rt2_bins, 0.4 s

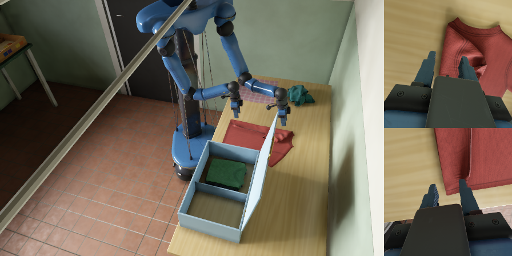R 417 102 85, 12 9 -99, 67 -74 2, 41. L 651 309 92, 18 14 -97, 67 -74 2, 45. Base. Camera 1646 -821 1469, -65 30 -70, 48 88 -7

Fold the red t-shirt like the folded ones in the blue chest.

0 125 126 92 112 138 128 145 138 134 89 122 127 127 145 128 128 128
